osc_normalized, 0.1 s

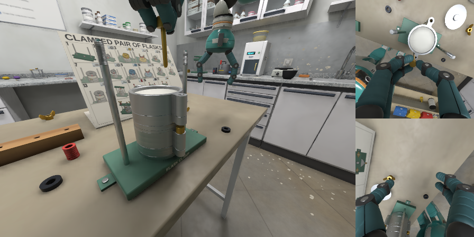R 501 -405 127, 1 1 -100, -74 -68 -2, 88, tips 0 -53 145, 12 52 147, -12 52 147. L 344 -128 228, 0 1 -100, 53 -85 0, 4, tips 0 10 145, 12 -11 147, -12 -11 146. Base. Head -32 24. Camera 184 -49 175, 78 -48 -41, -52 -85 0

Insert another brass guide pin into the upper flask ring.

[0.000, 0.000, 0.000, 0.000, 0.000, 0.000, -0.39, 0.000, 0.000, 0.000, 0.000, 0.000, 0.000, 0.000, 0.000, 0.000, -0.018, -0.015, -0.047, 0.001, 0.000, 0.013, 1.00, 0.000, 0.000, 0.000, 0.000, 0.012, -0.003, 0.000, 0.000, 0.000, 0.000, 0.000, 0.000, 0.000, 0.000]
